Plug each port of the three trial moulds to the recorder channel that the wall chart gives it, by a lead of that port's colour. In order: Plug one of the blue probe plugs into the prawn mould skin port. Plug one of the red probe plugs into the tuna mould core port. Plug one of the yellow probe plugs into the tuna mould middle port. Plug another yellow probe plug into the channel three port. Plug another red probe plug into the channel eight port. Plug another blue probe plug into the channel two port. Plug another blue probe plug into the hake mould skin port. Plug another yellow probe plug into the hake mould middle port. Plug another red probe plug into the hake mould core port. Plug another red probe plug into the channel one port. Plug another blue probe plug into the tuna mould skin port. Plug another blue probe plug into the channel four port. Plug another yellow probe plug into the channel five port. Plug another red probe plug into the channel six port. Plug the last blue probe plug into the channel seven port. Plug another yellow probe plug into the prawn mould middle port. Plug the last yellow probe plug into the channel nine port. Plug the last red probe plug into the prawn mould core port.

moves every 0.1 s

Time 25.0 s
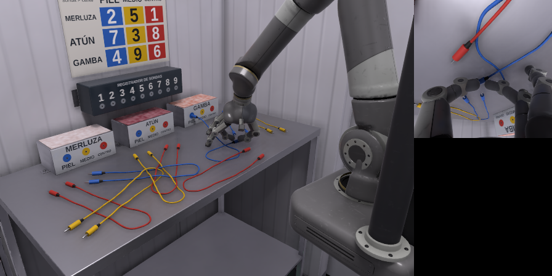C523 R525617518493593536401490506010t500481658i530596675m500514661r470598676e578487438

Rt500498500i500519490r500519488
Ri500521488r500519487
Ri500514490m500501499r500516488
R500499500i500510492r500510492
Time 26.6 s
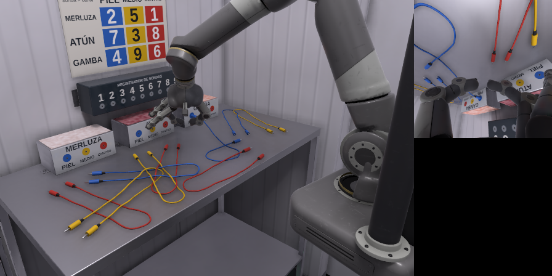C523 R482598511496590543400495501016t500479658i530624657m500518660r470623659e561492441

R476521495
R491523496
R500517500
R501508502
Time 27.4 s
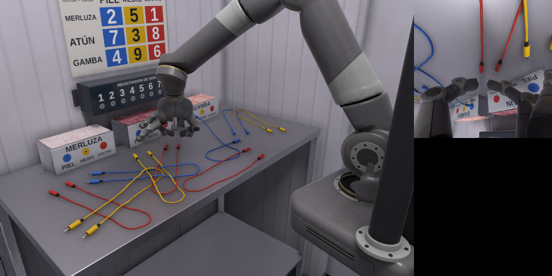C523 R473608510495589545400495500016t500479658i530624657m500518660r470622659e554496444

R500511499
R500522498
R500524499
R501519500
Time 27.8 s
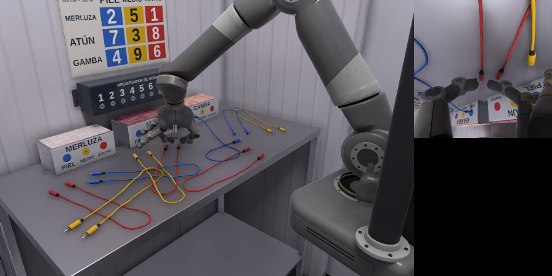C523 R473615509495589545400495500016t500479658i530624657m500518660r470622659e551498445

R501512500
R500508500
R500504500
hold
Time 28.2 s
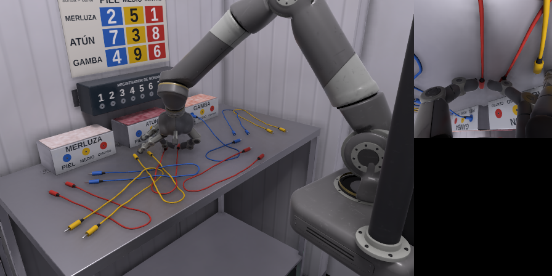C523 R473619509495589545400495500016t500479658i530624657m500518660r470622659e550499446

hold
hold
Rt500505499m500496500r500502498
Rm500495500
Rt500505500
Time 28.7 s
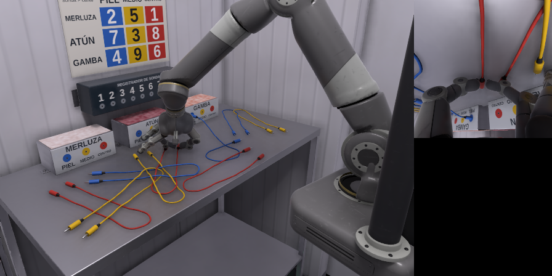C523 R473619509495589545400495500009t500482658i530624657m500515660r470621660e550499446

Rt500504500m500495500r500503497
Rt500503500m500495500
Rt500504500m500495500
Rt500502499m500496498r500503497
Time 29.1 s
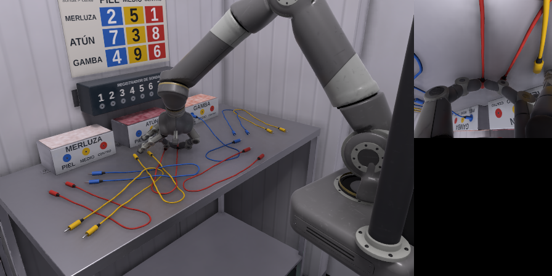C523 R473619509495589545400494500004t500485659i530624657m500512661r470621660e550499446

Rt500507495i500496504m500487492r500500499
Rt500513491i500493506m500478485r500497503
Rt500515490i500493506m500476483r500494505
Rt500516489i500492506m500475482r500494505
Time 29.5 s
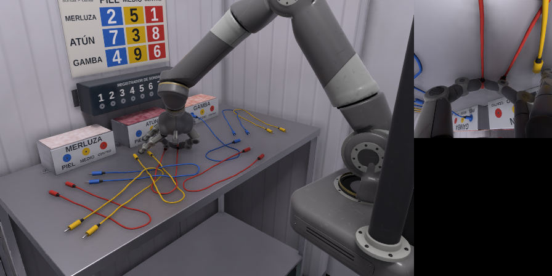C523 R473619509495589545400494500004t500485659i530621660m500512660r470616665e550499446

Ri500492506m500474483r500493505
R501500500t500517489r500494504
R501500500i500492506r500496503
R501499500m500475482r500495503
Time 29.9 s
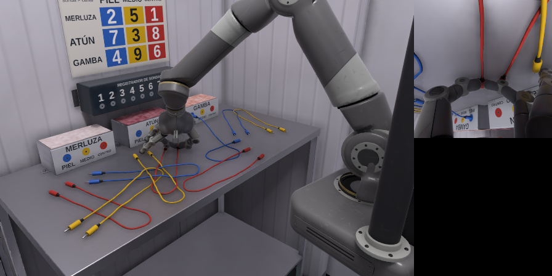C523 R473619509494589545400494500004t500485659i530617663m500511661r470609669e550499446

R501494500i500492506
R501487499i500492505r500498501
R500480498500499499500i500492505r500497501
R500475498500497501500i500492505r500497502
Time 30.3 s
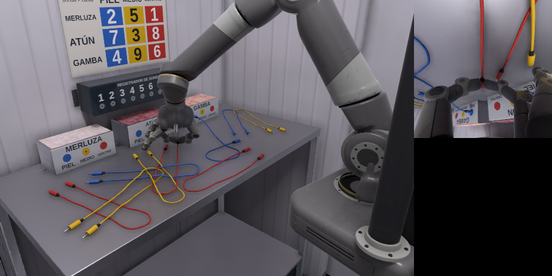C523 R474614509495589545400494499004t500485659i530609669m500511661r470605672e553497445

R502477504499491506500t500517488i500492505r500496502
R504481509498485511500i500492505r500496502
R506489512497483513500i500493504r500498501
R505496513497484512500r500497501e525493505
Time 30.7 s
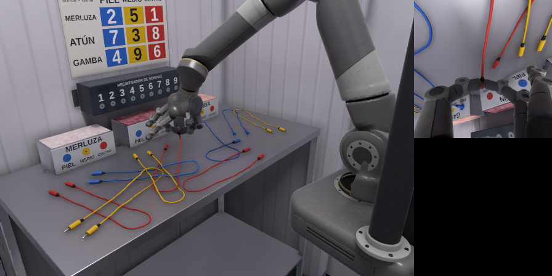C523 R475606512472588538405479478004t500485659i530599675m500511661r470600674e565492444

R504500513496485511500e521497509
R503500511496487510500e521501516
R503501511497489509500i500499500r500497501e522504522
R503502510496489508500e523506526
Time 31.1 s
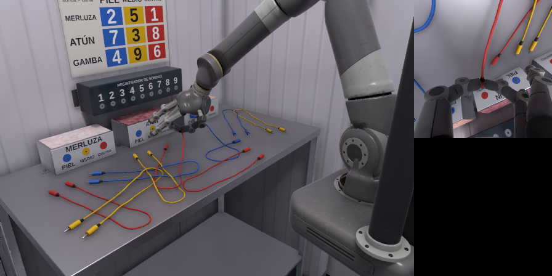C523 R475606516454585527414466462004t500485659i530597676m500511661r470597675e573492450

R502502510496489508500e525509530
R502502512495488509500i500498501r500498501e529513536
R503502513494487509500e531519541
R502502514494486509500e531523541
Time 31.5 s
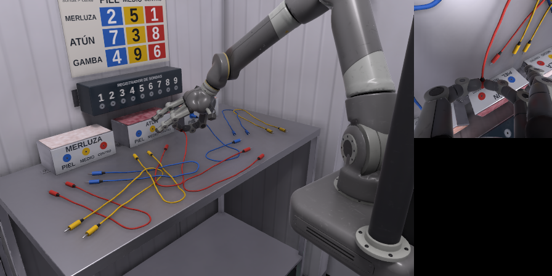C523 R476607521442580511427453451004t500485659i530595676m500511661r470595676e584497464

R501503516493485510500e530531546
R498504519491483511500
R496505521492486509500
R493506520496493505500
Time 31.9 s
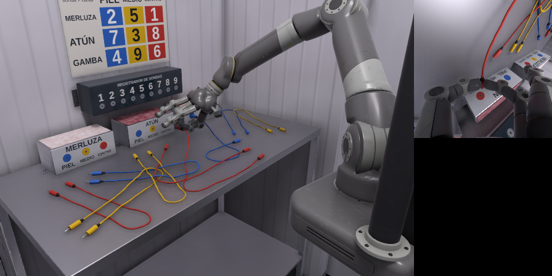C523 R475608529432573489444440443004t500485659i530595677m500511661r470594677e594512484

R491504512498497502500
R494503505
R497502503
hold
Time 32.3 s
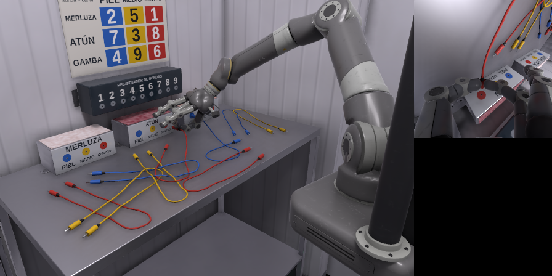C523 R472609531432572487446438443004t500485659i530595677m500511661r470594677e592517488

hold
R500500500
hold
hold
R496500504500502500500
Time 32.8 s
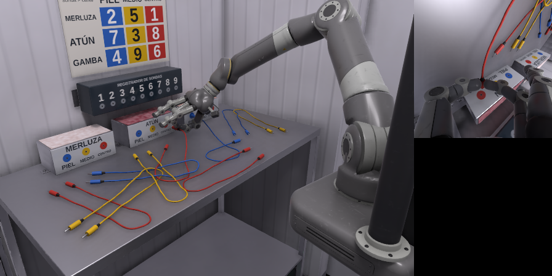C523 R472609531432572488446438443004t500485659i530595677m500511661r470594677e592517488

R492499508500503500500
R491500510500503500500
R492500510500503500500
R494499507
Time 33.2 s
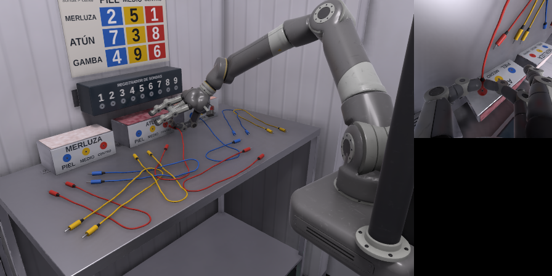C523 R468609535431572490443438446004t500485659i530595677m500511661r470594677e589518489

R495499505
R496500504
R497500503
R498500503
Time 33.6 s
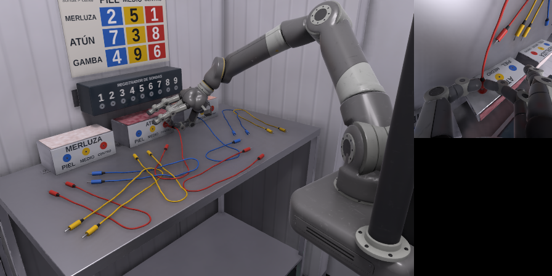C523 R466609537431572491443438446004t500485659i530595677m500511661r470594677e587519490

R498499503
R498500502
hold
R499500501
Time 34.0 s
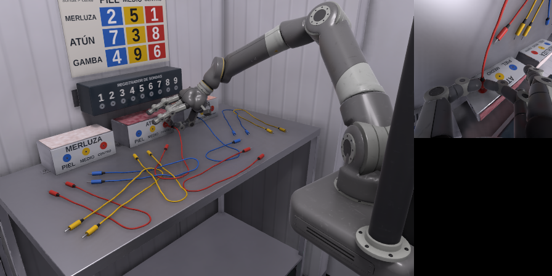C523 R466609537431572491443438446004t500485659i530595677m500511661r470594677e586519490

hold
hold
R497500503
R495499505
R494499506
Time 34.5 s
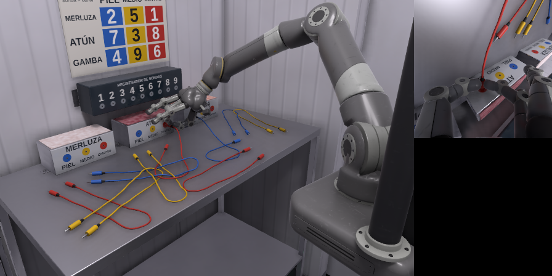C523 R465609538431572490443438446004t500485659i530595677m500511661r470594677e585520491

R494500506
R494499507
R494500507
R494499507
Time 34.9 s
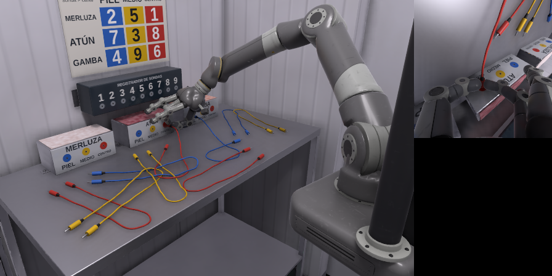C523 R463609539431572490443438446004t500484659i530595677m500511660r470594677e584521491

R495499505
R496499505
hold
Rm500476484
hold
R497500503t500514491m500481489
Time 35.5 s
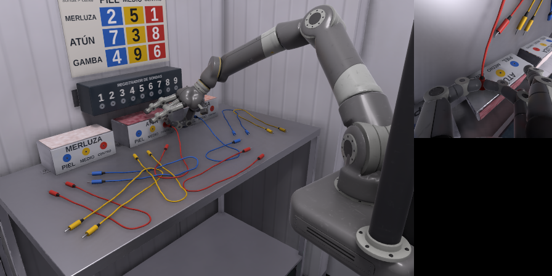C523 R463609540431572490443438446004t500484659i530595677m500511660r470594677e583521492

R499500501t500505497m500493497
R500500500t500499500m500501500
R500500499t500498500m500502500
Rt500496500m500504500
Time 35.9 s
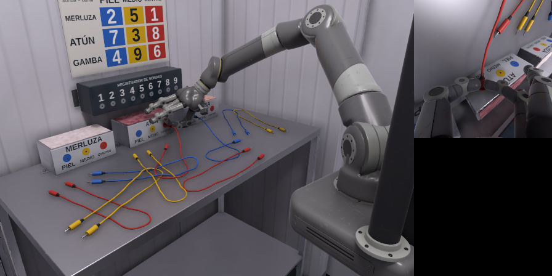C523 R463609540431572491443438446006t500483659i530595677m500512660r470594677e584521491

Rt500495500m500505500
R502498499t500495499i500515492m500506500r500515492
R510492494t500497499i500522487r500520489
R519485486501501499500t500499499i500522486r500523485
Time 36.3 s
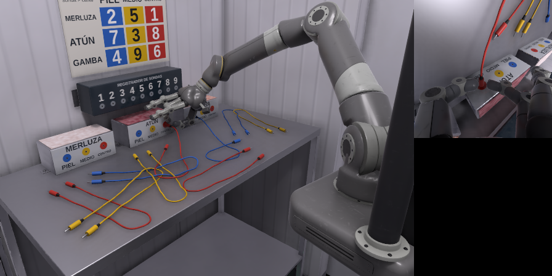C523 R465608539431572491443438446016t500479659i530607671m500517660r470606671e585519490

R521479474503505496500i500514490r500516489e516466470
R516479464505509491500i500510492r500511491e509458458
R505487466506510488500r500506495e489461456
R495496475507511486500i500504496r500502498e471469458
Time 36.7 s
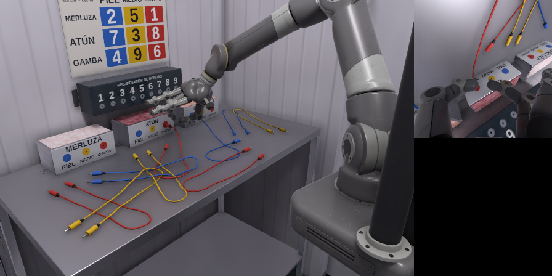C523 R472600525441580506429451450017t500479658i530623659m500519660r470620661e589503474

R489500480506512486500i500502498r500505496e463476460
R488499481506512487500e462483465
R489499482505512486500e465490471
R489501484505512486500r500501499e467496478
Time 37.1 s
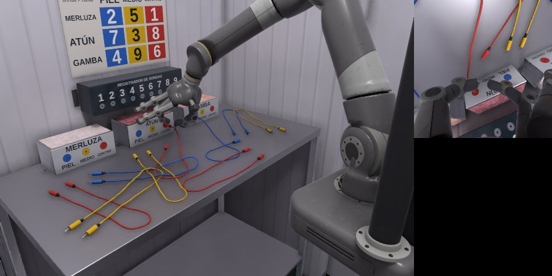C523 R468601517460589522413471461017t500479658i530624657m500519660r470625657e574496459

R487503483505512485500e466502486
R485505481505514483500e462508494
R487510483504513485500e464512499
R491517488503508490500e473512501
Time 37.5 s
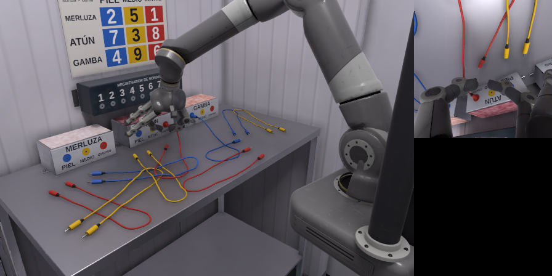C523 R463604510484593533403492476017t500479658i530624657m500519660r470625657e560498455

R497516494502504495500
R499510500
hold
R500501501
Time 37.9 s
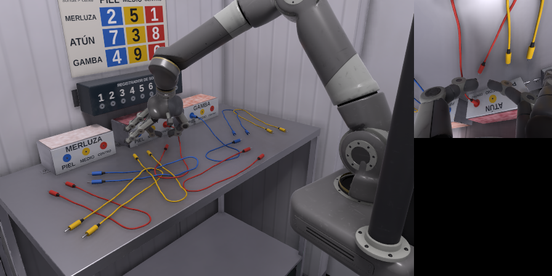C523 R463608509487593534403495478017t500479658i530624657m500519660r470625657e555501456

hold
hold
R500511499
R500522498499501500500
R499524498
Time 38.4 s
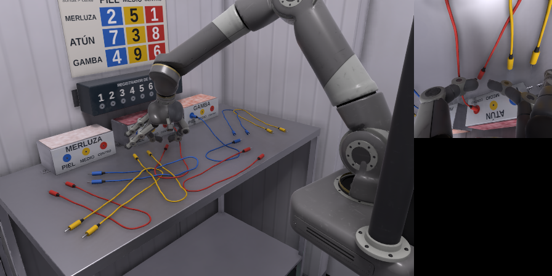C523 R463614509488593534402495479017t500479658i530624657m500519660r470625657e554502457

R500519499500500500500
R500512499
R500508500
hold
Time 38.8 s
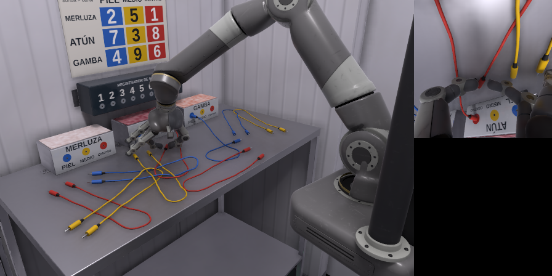C523 R463619509488593534402495479017t500479658i530624657m500519660r470625657e552504458

hold
hold
R500500500
Rt500505500m500495500
hold
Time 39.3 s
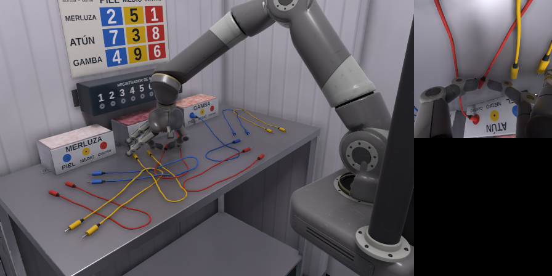C523 R463619509488593534402495479015t500479658i530624657m500518660r470625657e552504458

Rt500505500m500495500
Rt500504500m500495500
Rt500504500m500495500
Rt500502498m500495497r500499501
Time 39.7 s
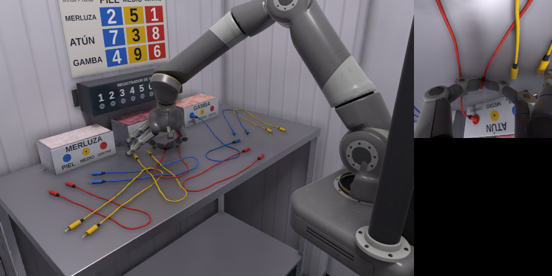C523 R463619509488593534402495479005t500484659i530624657m500512661r470625657e552504458

Rt500509494i500494505m500485491r500495504
Rt500514490i500493506m500477484r500493506
Rt500516490i500492506m500475483r500493506
Ri500492506r500492506
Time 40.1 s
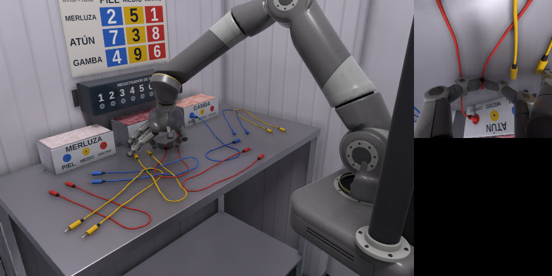C523 R462619509488593534402495479004t500484659i530619661m500511660r470619662e552504458

R501499500t500517489i500492506m500475483r500492506
Ri500492506r500492506
R501499500i500492505m500475483r500492505
R500494500i500492505r500492505
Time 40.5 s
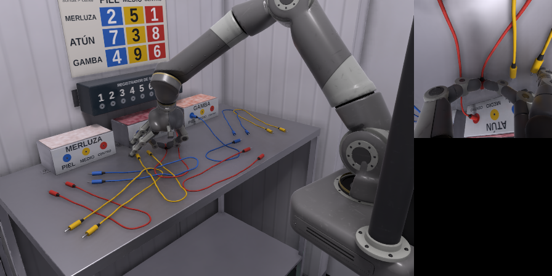C523 R463619509487593534402494479004t500484659i530614666m500511660r470610669e552504458

R500487499i500492505
R500480498i500492505r500494503
R500473498i500492505r500495503
R502464501499498504500i500492505r500495502
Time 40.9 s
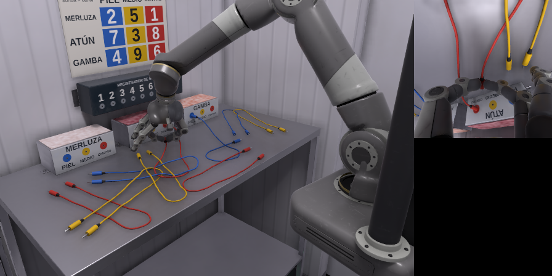C523 R463610508487593534402495479004t500484659i530604672m500511660r470602673e555501456

R506458506498495508500i500491504r500496502
R511464513496492512500e536483494
R513474518494490516500t500518488i500496502r500496502e536487497
R513481521493490518500e535491502
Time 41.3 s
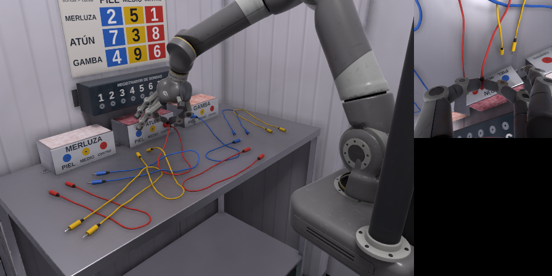C523 R466595512468591526408477469004t500484659i530595676m500511660r470598675e569494453

R514484522492490518500e533497510
R514487522492490517500e532503518
R513490523491490517500e531508525
R513489523491490518500t500514491m500480488e531513530
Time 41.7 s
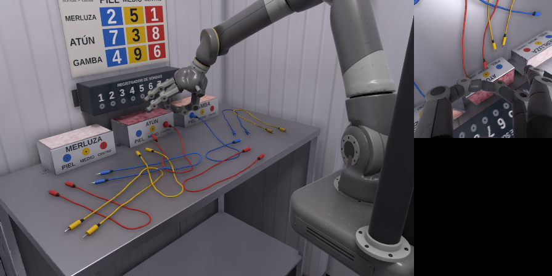C523 R471589521444583509422451461000t500488657i530595677m500505656r470595676e582495460

R514488525490489519500e532520536
R511491520491491515500e525519532
R505496510t500515490e513511517
hold
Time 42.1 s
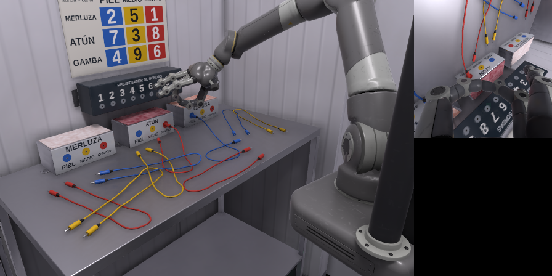C523 R475585529430571493437433459000t500488657i530595677m500505657r470595677e591501471

hold
Rt500511492i500495502m500485490r500495502
R500500501500500499500t500508494i500493503m500489493r500493503
R499500501503499495500t500504496i500502499m500494496r500502499
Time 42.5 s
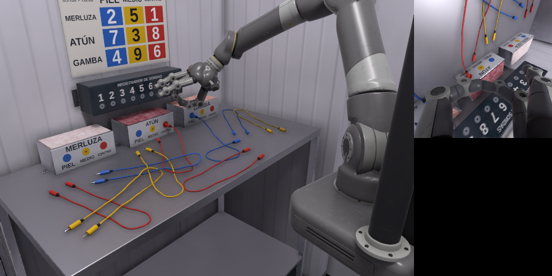C523 R475585529430571493437433460000t500488657i530593677m500505657r470593677e591501471

R498501502506497489500t500495498i500517491m500506500r500517491
R497502504510496483500t500489501i500529483m500516503r500529483
R496502506514495478500t500489501i500522487m500517504r500522486
R496502506516495476500t500492501i500516489m500512503r500516489
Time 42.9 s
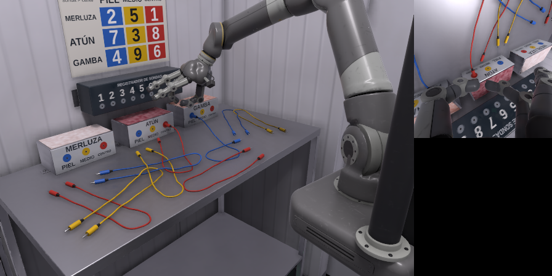C523 R474586531448585500428456447014t500480657i530615665m500517659r470615665e580499467

R497502506516495476500t500497500i500510492m500504501r500510492
R497502506517495476500
R497503506518495477500t500501500m500499500
R496504506519495477500
